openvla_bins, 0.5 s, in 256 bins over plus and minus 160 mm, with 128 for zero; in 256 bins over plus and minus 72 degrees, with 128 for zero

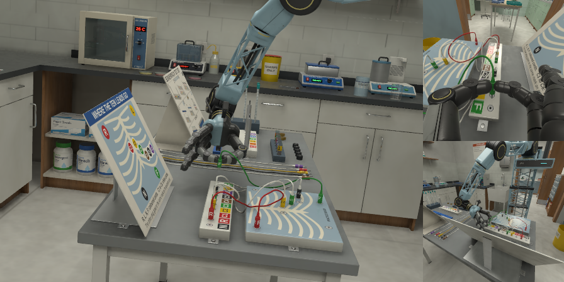R 22 54 1465, -3 61 -79, -99 -10 -4, 2, tips 0 -15 158, 30 95 177, 0 11 161, -30 95 176. Camera 1298, 9 -97 -24

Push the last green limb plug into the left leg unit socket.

126 154 139 128 129 128 0 128 128 128 128 128 128 128 128 128 128 128 128
